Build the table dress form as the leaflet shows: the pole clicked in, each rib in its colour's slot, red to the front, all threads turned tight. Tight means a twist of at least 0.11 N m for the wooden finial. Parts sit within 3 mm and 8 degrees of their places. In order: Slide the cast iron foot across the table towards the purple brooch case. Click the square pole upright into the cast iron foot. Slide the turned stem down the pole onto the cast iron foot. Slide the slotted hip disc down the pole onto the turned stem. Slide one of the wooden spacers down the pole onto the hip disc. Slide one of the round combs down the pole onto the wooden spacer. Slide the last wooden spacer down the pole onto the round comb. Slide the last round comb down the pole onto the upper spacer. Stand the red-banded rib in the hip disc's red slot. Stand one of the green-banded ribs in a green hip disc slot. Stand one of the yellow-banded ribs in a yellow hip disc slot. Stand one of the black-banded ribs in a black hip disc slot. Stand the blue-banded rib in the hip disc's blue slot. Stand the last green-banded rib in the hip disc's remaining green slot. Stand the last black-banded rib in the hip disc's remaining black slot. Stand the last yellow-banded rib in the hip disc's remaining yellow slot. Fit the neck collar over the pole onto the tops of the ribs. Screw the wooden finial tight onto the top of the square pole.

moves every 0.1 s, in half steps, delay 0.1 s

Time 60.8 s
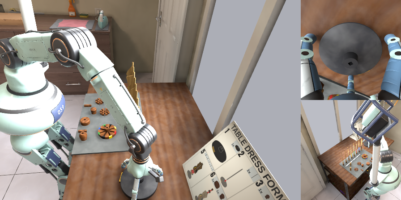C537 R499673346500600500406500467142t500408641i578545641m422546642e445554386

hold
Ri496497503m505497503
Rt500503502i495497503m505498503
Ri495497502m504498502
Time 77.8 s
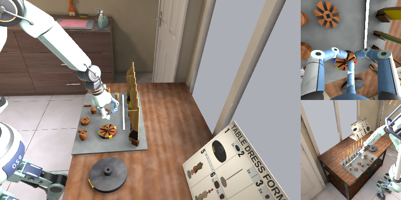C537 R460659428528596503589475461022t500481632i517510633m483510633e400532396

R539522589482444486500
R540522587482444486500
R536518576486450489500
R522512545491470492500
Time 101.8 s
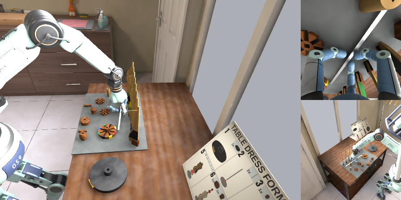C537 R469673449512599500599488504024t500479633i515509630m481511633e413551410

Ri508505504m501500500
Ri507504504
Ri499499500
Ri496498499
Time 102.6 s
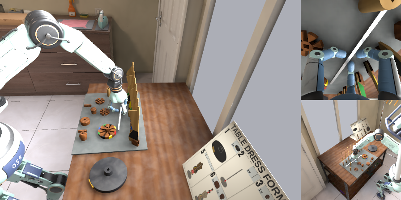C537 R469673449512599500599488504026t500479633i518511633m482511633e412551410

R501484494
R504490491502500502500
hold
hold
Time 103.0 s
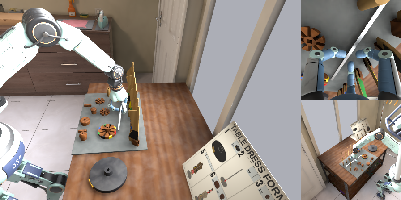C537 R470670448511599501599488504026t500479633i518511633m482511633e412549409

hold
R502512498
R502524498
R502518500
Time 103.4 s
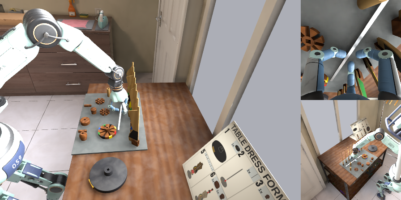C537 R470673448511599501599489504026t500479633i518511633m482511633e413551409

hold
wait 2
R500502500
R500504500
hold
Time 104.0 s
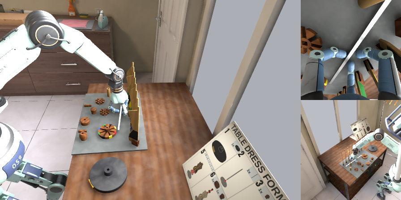C537 R470674448511599501599489504026t500479633i518511633m482511633e413551409

hold
hold
R500502500
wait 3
R500502500
hold
hold
R500504500
hold
Rt500500501
hold
hold
R502504498t500504501i495497500m504497500
hold
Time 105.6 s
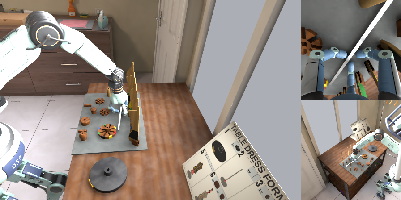C537 R470674448511599501599489504024t500480632i517510633m482510633e413552409

Rm504497500
R502504500t500503500i495497499m504498500
Rt500503500i495497499m504498500
Rt500503501m505498500
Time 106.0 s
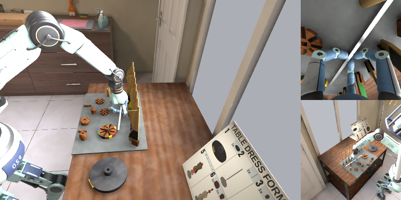C537 R470674448511599501599489504013t500485632i512507633m487507633e414552409

Rt500499501i496497500m505497500
Ri496497500m500500499
Ri495497499m499500499
Ri495496499
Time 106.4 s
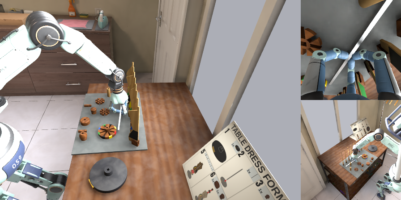C537 R470674448511599501599489504010t500484632i508506633m489507632e414552409

Ri499498498m501499499
Rt500503499i496496496m505496497
Rt500506497i492494492m509494494
Rt500508496i490493491m510494493
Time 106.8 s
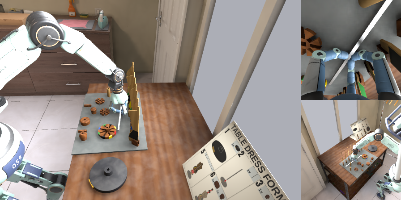C537 R470674448511599501599489504006t500485632i506505632m492505631e414552409

hold
Rt500508496
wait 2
R500494500
R500486500
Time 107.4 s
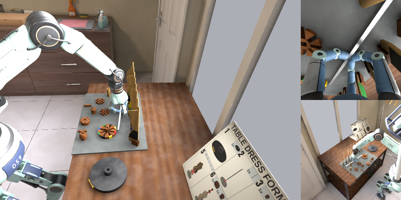C537 R470674448511599501599489504005t500485632i505505632m493505631e413552409

R502482500
R500480500
R498466500
R496450499
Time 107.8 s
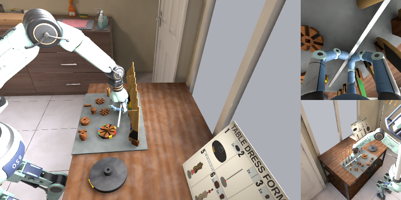C537 R470669448511599501599489504005t500485632i505505632m493505631e412549408

R496438499
R496432501
R496430501
R496438501
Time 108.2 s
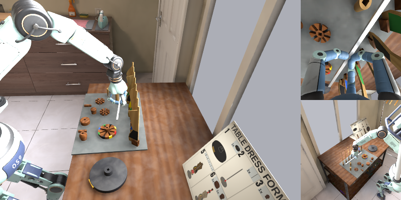C537 R469656448512599501599488504005t500485632i505505632m493505631e408543405

R498462500
R500486500
hold
hold
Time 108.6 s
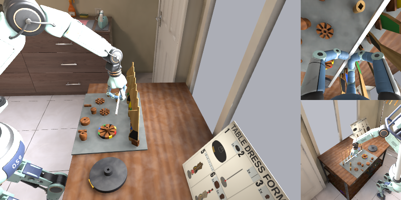C537 R469650448511599501599489504005t500485632i505505632m493505631e405539403

R479480473505510503500
R458460447511518506500
R448446435515522505500
R445444430516524503500
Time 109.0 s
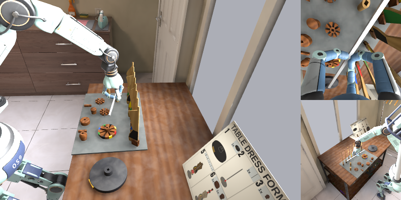C537 R462643439509599507599491493005t500485632i505505632m493505631e398530395

R441442427518526502500
R443444430518526500500
R443444430519526498500
R448450435517522495500
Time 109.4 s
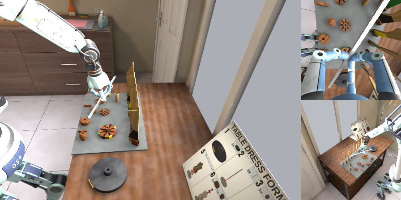C537 R449630423513597519596493472005t500485632i505505632m493505631e379517379

R458462447515518495500
R470472455514516493500
R489476443519518487500
R501480423526522483500
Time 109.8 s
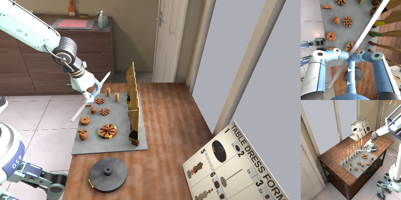C537 R443624414521594528591491460005t500485632i505505632m493505631e367513373

R517490412528524481500
R532500409529524477500
R543506409532524474500
R545506407534524472500
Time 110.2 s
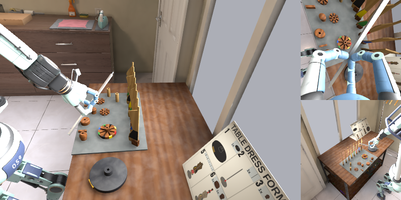C537 R450622393544578544579489440005t500485632i505505632m493505631e361512371

R542502412534522470500
R539502414535520466500
R538504422536518464500
R537504426538516465500
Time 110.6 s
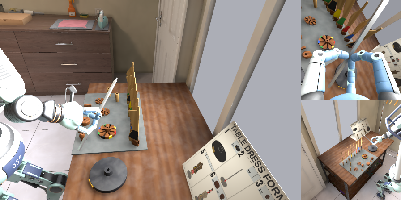C537 R458622376564555553568490428004t500486632i505505631m493505631e372514367

R534504429538514465500
R534506433538512463500
R533506437538510465500
R530508441537508467500
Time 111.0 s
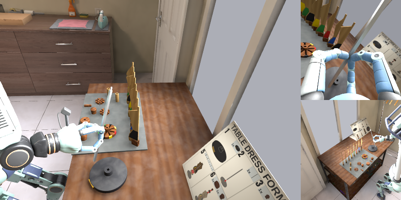C537 R466622360580520557558495419004t500486632i505505631m493505631e394526350

R521522457528506473500
R511536478515504485500
R503526495
R500510502
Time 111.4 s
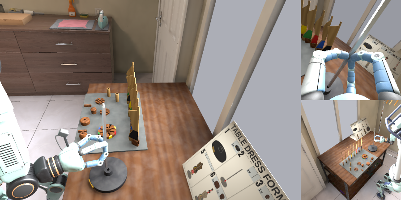C537 R470626352584497555555500416004t500486632i505505631m493505631e409544335

hold
hold
R500506500501502494500
R500512500502504490500
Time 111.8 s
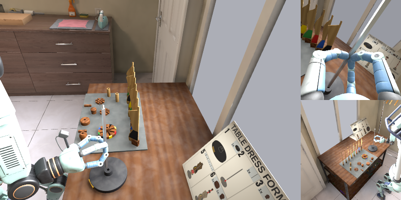C537 R470627352584497554555500416005t500485632i505505631m493505631e409544335

R500510498501504494500
R500502500
hold
hold
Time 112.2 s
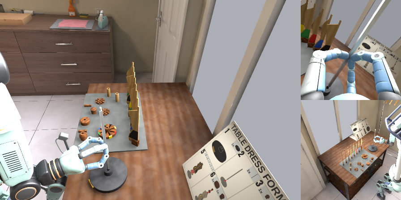C537 R470628352585493553553498415005t500485632i505505631m493505631e411547334

hold
R498502502
R496506501
R498508500
R500508500
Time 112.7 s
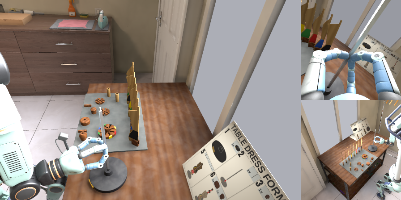C537 R470629352585493553553499415005t500485632i505505631m493505631e412548333

R500510500
R500512500
R500512500
R500508500
